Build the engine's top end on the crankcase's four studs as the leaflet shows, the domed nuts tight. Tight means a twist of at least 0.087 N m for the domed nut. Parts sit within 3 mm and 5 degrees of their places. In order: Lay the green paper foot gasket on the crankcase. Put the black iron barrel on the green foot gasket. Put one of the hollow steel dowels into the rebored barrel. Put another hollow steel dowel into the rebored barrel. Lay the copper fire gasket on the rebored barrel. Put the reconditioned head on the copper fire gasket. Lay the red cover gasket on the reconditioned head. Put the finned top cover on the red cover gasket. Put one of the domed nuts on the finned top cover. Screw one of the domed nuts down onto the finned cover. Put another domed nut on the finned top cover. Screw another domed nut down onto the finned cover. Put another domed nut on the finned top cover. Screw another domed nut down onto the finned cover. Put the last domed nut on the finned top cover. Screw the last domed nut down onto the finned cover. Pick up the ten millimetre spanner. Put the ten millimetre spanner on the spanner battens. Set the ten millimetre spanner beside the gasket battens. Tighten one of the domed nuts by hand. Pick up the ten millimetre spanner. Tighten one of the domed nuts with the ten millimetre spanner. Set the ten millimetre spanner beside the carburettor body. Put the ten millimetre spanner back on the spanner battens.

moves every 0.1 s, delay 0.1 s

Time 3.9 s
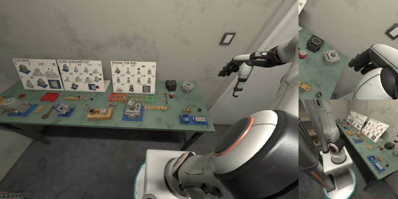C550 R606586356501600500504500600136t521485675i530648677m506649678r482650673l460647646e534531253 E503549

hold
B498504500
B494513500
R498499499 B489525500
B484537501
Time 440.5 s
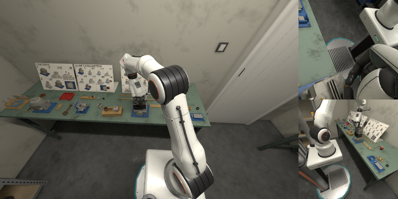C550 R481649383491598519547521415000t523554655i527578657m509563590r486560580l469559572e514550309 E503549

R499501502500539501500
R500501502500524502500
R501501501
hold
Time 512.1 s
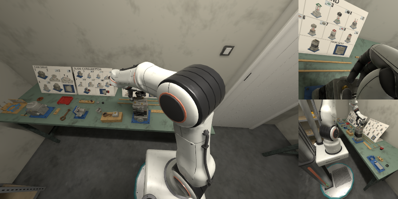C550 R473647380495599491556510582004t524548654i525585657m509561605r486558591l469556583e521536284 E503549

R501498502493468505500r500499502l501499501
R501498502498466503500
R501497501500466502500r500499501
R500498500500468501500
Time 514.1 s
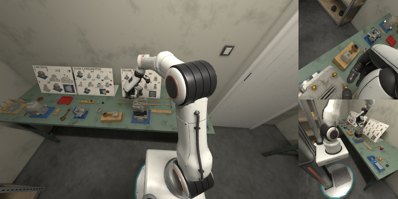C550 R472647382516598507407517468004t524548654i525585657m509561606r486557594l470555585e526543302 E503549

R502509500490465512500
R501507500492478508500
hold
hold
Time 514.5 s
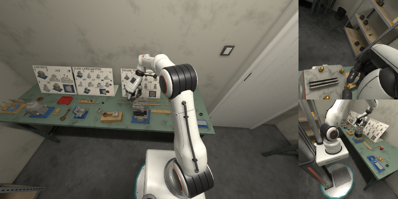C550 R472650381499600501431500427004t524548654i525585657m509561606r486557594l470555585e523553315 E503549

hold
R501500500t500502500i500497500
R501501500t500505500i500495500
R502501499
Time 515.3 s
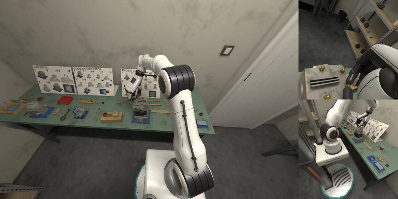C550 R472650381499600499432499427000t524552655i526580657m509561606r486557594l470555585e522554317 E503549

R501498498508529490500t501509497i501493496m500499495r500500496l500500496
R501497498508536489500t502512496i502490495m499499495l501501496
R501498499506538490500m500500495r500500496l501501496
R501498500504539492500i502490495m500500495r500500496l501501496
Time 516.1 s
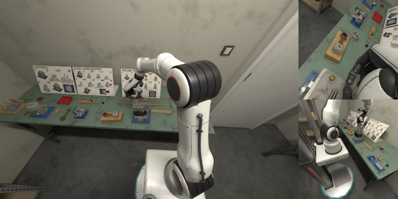C550 R473650382522597495404523515000t525553655i527578656m509561596r486557586l470557577e527540297 E503549

R504499498502533500500m500500496r500501496l500501497
R503499498501531499500
R503500498501530499500i502489495m500501497r500501497l500501498
R502500498501529500500m500502498r499502498l500501499
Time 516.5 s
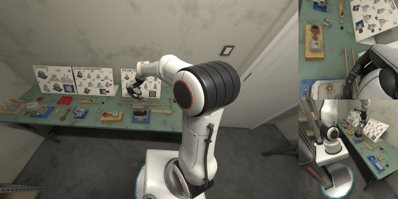C550 R473650382517598486424522561000t525554655i526579657m509561592r486559581l470558574e529536289 E503549

R502500497501528500500
R502500497501527499500
R502500497501528499500t501511495m500501499r500501499
R502500497501528499500
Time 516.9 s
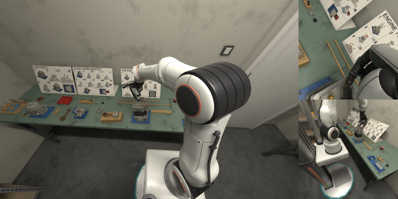C550 R473650381509598480456522587000t525554655i527577656m509563590r485560579l469559573e529535284 E503549

R502500497500529499500
R502500497500529498500t501510495
R501500497501531498500
R501500497502534498500
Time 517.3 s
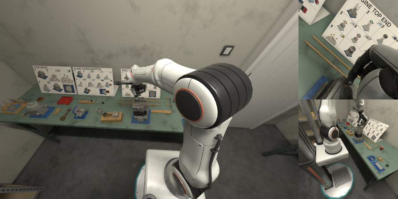C550 R474649381500598478497522598000t525554655i527578657m509564589r485561579l469559573e527535283 E503549

R501501496504534498500
R500501496507534495500
R500501496510534492500
R499502497510536491500
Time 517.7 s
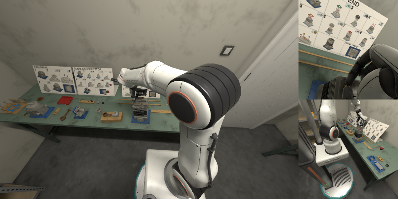C550 R473649380493599487546515588000t524554655i527578657m509564589r485561579l469559573e523535283 E503549

R499502498508541491500
R499503499505544491500
R499503500503542490500
R499502501501538490500
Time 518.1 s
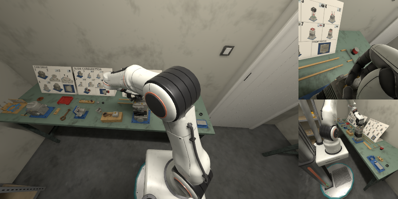C550 R473649380501600502589498546000t524554654i527578657m509564589r485561579l469559573e511542292 E503549

R499502501501534490500
R500502501500528490500
R501501501499523490500
R501501501498520490500
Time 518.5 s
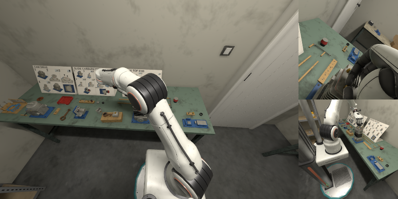C550 R473649380516599501599484498000t523553654i527578657m509564589r485561579l469559573e498557305 E503549

R501502501498514493500
hold
hold
R503501500500500500500
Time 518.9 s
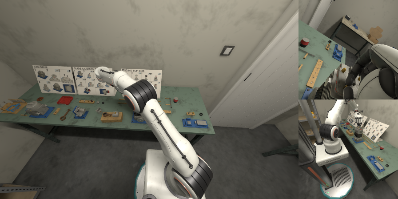C550 R473649380525597494594474478000t523553654i527578657m509564589r485561579l469559573e493568313 E503549

hold
Rt504510496
R503499500t502504498i501495497
R503497500t500499500i500501500
R503495500
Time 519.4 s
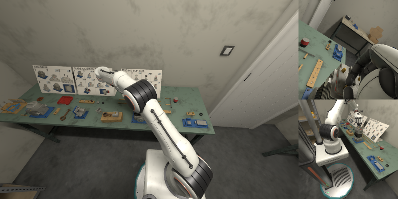C550 R473649380525597495594474478000t523553655i527578657m509564589r485561579l469559573e493568313 E503549

R502493500500498501500t500499500i499503501
R502494499500492503500t500498499i499503500
R503497497500485507500t500496500i499506500m500499503r500499502l500499502
R503498497501480509500t501495500i499506499m500499508l500499504
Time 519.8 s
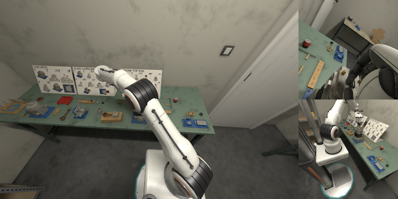C550 R473647380524597496596476483000t522551655i526580658m509564589r485561579l469559573e494565311 E503549

R503498498501478510500t501498500m500497511r501497509l500498504
R502498498500473510500t502500500m500498510r501498506l500498508
R502498498498467510500m500500508r501496506
R502498498497462510500i500499500m500500503r500498505l501499506
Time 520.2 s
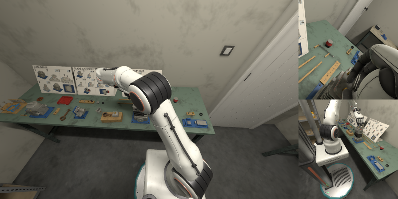C550 R474648380511599501598489517005t523548654i525586657m509561600r486558586l469557578e503550300 E503549

R503497500496459510500m500501503l501499503
R503497500494457510500l501500502
R503497501493459509500m499501502r499501502l501500501
R502497501492464508500r499501502
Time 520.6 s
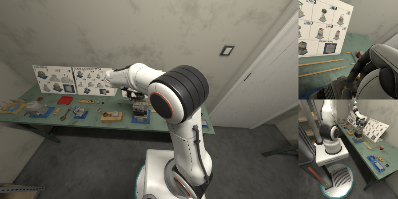C550 R473648380497600495571505570004t524548655i525585657m509562604r487556591l470556584e517538287 E503549

R502497502491468507500
R501497502492468505500m500500501r500501502
R501497502496467503500
R501498501500466502500
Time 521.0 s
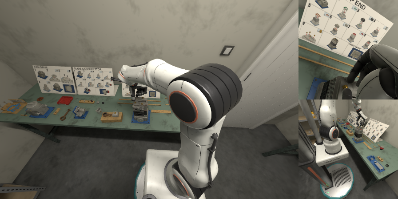C550 R473647380496598479526521594004t524548655i526585657m509562605r486557593l470556584e525535283 E503549

R501498500501467501500
R501499500500468501500
R500498501500471501500
R500498501500471501500
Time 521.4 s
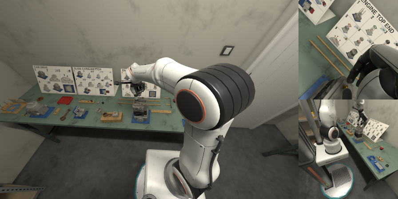C550 R473647381506598479478522595004t524548655i526585657m509562605r486557594l470556584e528534282 E503549

R500498500500471501500
R500499500500471502500
R501500499500471502500
R500499499499470501500
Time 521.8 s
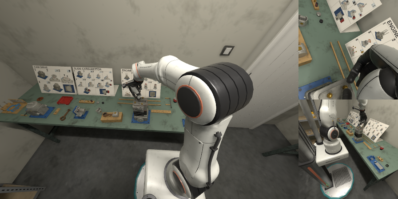C550 R473647381515598484440522577004t524548655i526585657m509562605r486557594l470556584e529535285 E503549

R500499499499469501500
R500499499499469501500
R500499499499466501500
R499499499499462501500
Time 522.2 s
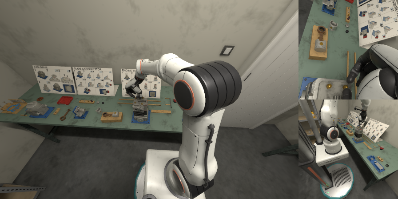C550 R473647381521598492412522542004t524548655i526585657m509562605r486557594l470556584e529537290 E503549

R499499498499460501500
R501499498498460503500
R501499498497461506500
R502500499495462509500
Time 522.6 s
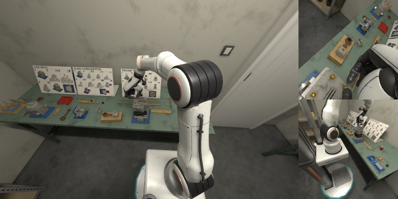C550 R472647382520598504403521486004t524548655i526585657m509562605r486557594l470556584e526541299 E503549

R502504499492462511500
R502508499490463512500
R502508499492474509500
R501504500495489503500
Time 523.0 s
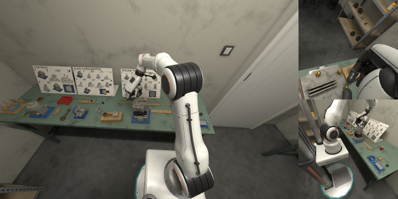C550 R472648381502600503425504434004t524548655i526585657m509562605r486557594l470556584e524550312 E503549

hold
hold
hold
hold
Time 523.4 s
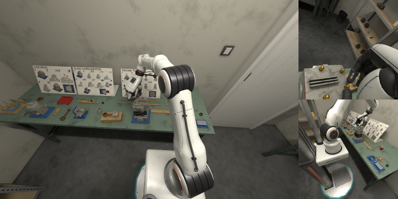C550 R472650381499600499432499427004t524548655i526585657m509562605r486557594l470556584e522554317 E503549

R501500498t500504500i500496500
R501501498t500505500i500495500
Ri500495500
Rt500499500i501494500
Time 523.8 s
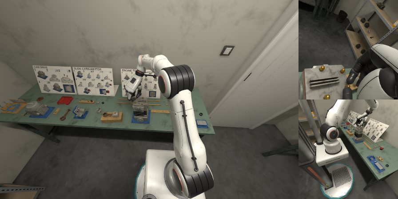C550 R472650381500600499432499427000t524552655i526582657m509562605r486557594l470556584e522554317 E503549

R501499499501501500500i501495500
R501499499501504499500i500498500
R501499499505516495500t500505499i500497498m500500498r500500499l500500499
R501499499508528490500t501509497i501493496m500499495r500500496l500500496
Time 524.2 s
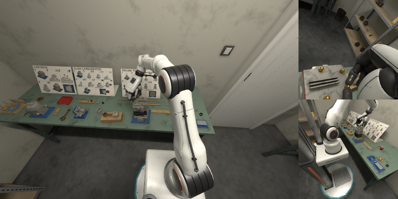C550 R471650381501600500428501431000t524550655i526578657m509562606r486557594l470556584e523554316 E503549

R501498499508535488500t501512495i502489494m500499495
R501499499506538490500m500500495r500500496l501501496
R502499500504539493500t502510495m500500495r500500496l501501496
R503499500503540496500r500500496
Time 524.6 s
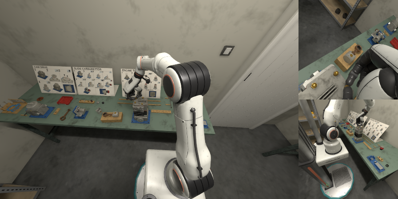C550 R472650382520598503405520478000t524553654i526577656m509562600r486557590l470556580e525544304 E503549

R504499499502541499500m500500496r500501496l500501497
R505499499502539500500m500500496r500501496l500501497
R505499498502536500500m500500496r500501496l500501497
R504500498502533500500t501510495m500500496r500501496l500501497
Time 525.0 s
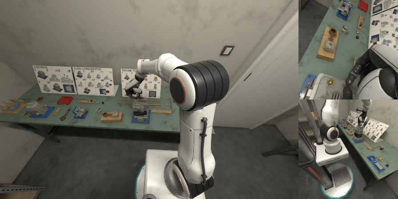C550 R473650382521597491409522535000t525553654i526578656m509562594r486558584l470558576e527539294 E503549

R503500498501531500500m500501496r499501496
R503500497501530500500
R503500497501529499500m500502498r499502498l500501499
R503500497501528499500
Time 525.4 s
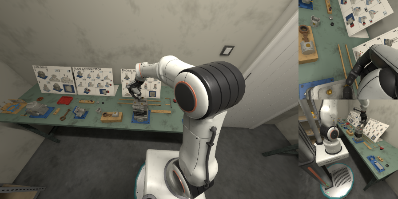C550 R473650382514598483435522573000t525554654i526578657m509563590r485559580l469559573e529536287 E503549

R502500497501527499500
R502500497501528499500
R502500497501528499500
R502500497500529499500
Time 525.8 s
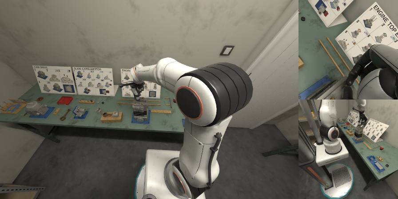C550 R473649381506598479471521593000t524554654i526577656m509564589r485561580l469559572e529535284 E503549

R502501497500529499500
R502501496501531498500
R501500496502533498500
R501501496504534497500
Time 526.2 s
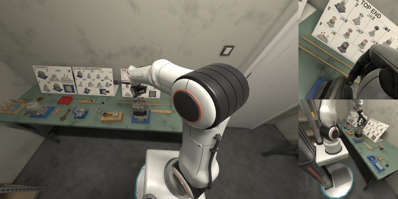C550 R474649381496598480515521597000t524554654i526578656m509564589r485561580l469559572e527535283 E503549

R500501496507535495500
R500501496510534493500
R499502496510536491500
R499502497508540490500
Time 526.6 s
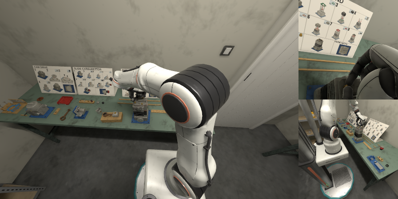C550 R473649380495600495563508578000t524554654i526578657m509564589r485561580l469559572e521536284 E503549

R498503498505544491500
R499503500503542490500
R499502501502538490500
R499502501501535490500
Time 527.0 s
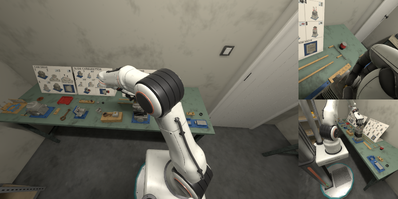C550 R473649380507600503596492526000t523553654i526577657m509564589r485561580l469559572e507546295 E503549

R500502501500528490500
R500501501499522490500
R501501501498520490500
R501501501499514493500
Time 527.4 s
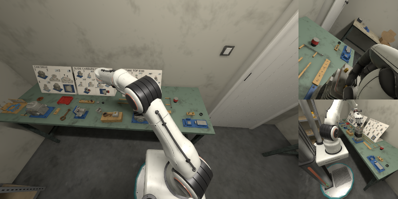C550 R473649380522598498597478487000t523553654i526577657m509564589r485561580l469559572e496561308 E503549

R502502501
R502501500500501500500
hold
Rt503509497
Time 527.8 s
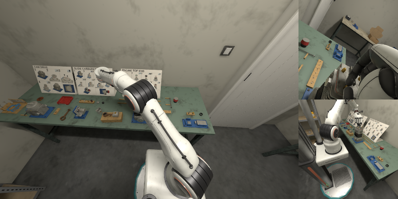C550 R473649380525597495594475478000t523553654i526578657m509564589r485561580l469559572e493567312 E503549

R503499500t501504499i501495498
R503497500t500499500i500501500
R502495500
R502493500500499501500t500498499i499503500
R503494499500492503500t500498499i499503500
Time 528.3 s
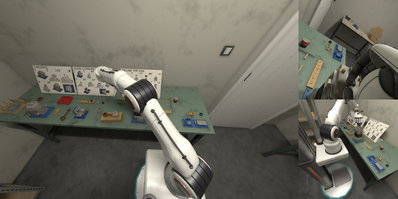C550 R473648380525597495594475479000t522552654i526578657m509564589r485561580l469559572e493567312 E503549

R503497498500484506500t501495500i499507500m500498506r500499502l501497503
R502498497501480509500t501497501m500498510r500497509l501496505
R502499498501478510500m500499506r501499507l500497508
R502498498499473510500t501500501m500500503r501499504
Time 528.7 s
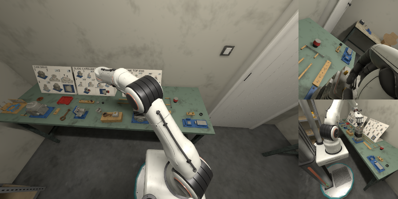C550 R474647380518598499598482498004t523548654i525584657m509562595r485559583l470557575e498557305 E503549

R502498498498467510500m500500503r501500503l500500503
R503498498498463510500l500500502
R503497499496459510500m500500503r499501504l501500502
R503496500494456509500m500500503r499500503l501500502
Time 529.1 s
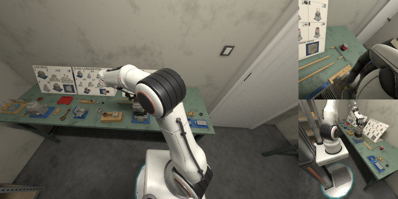C550 R474648380504600501590496543005t524548655i525586657m509562600r487558589l469556581e509543293 E503549

R503496501492458509500m500500503r499500503l501500503
R502497501491464508500m500500503
R502498502491468507500m500500503r500499502
R501498502493468505500
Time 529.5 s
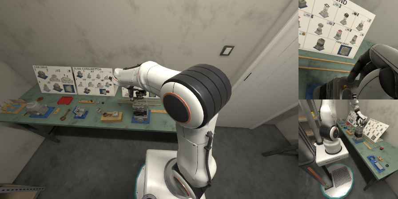C550 R473647380495599487549514586005t524548655i525586657m509562603r486558592l470555584e522536283 E503549

R501497502496467503500
R500497501499466502500
R501498500501467501500
R501499500501469501500
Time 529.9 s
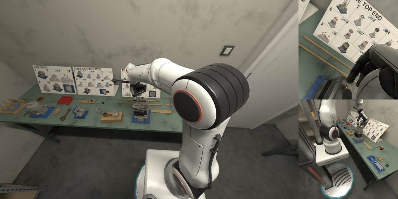C550 R473647380501597478501522597005t524548655i525586657m509561605r486557593l470556585e527534282 E503549

R500499501500471502500
R500499501500472502500
R501498500500471501500
R500498499500471501500
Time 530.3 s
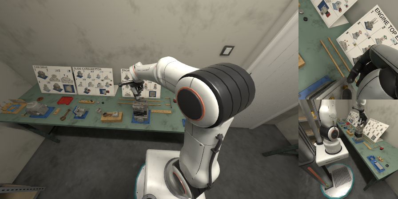C550 R473647381510598481458522588005t524548655i525586657m509561605r486557593l470556585e529534283 E503549

R500499499500471501500
R500500499499470501500
R500499500499468501500
R500499499499468501500
